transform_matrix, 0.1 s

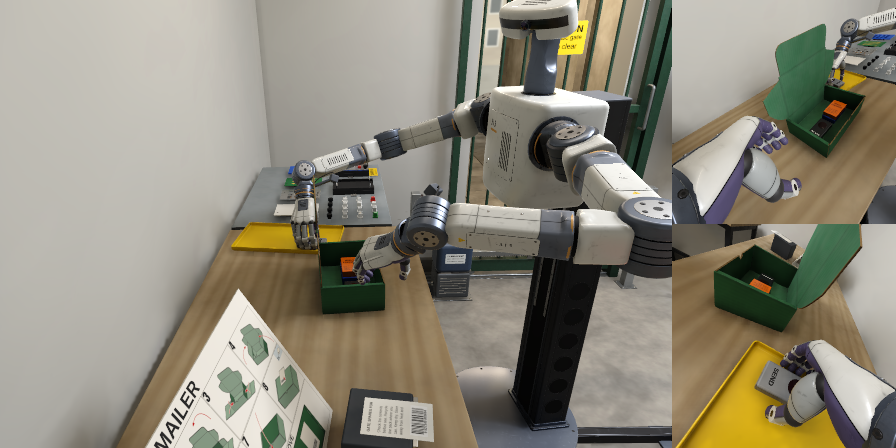R 616 -201 871, -17 4 -98, 25 97 0, 62, tips 15 8 125, 21 85 126, 4 85 125, -12 85 122, -27 88 109. L 486 291 1033, -20 -37 -91, -87 49 -1, 54, tips 15 -12 124, 21 -82 126, 4 -82 126, -13 -82 121, -28 -84 109. Base. Camera 660 1113 1528, -8 -91 -42, -99 10 -3
right matrix: -0.953 0.252 -0.168 0.616 0.248 0.968 0.042 -0.201 0.173 -0.001 -0.985 0.871; gripper: 0.062; thumb: 0.015 0.008 0.125; index: 0.021 0.085 0.126; middle: 0.004 0.085 0.125; ring: -0.012 0.085 0.122; little: -0.027 0.088 0.109
left matrix: -0.450 -0.870 -0.202 0.486 -0.789 0.493 -0.368 0.291 0.419 -0.006 -0.908 1.033; gripper: 0.054; thumb: 0.015 -0.012 0.124; index: 0.021 -0.082 0.126; middle: 0.004 -0.082 0.126; ring: -0.013 -0.082 0.121; little: -0.028 -0.084 0.109
base: 0.000 0.000 0.000

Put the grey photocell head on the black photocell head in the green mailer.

right gripper: 0.054; thumb: 0.015 0.012 0.125; index: 0.021 0.081 0.126; middle: 0.004 0.080 0.125; ring: -0.012 0.080 0.122; little: -0.027 0.084 0.109
left matrix: -0.452 -0.869 -0.203 0.486 -0.788 0.495 -0.366 0.291 0.418 -0.006 -0.908 1.033; thumb: 0.015 -0.012 0.125; little: -0.028 -0.083 0.109
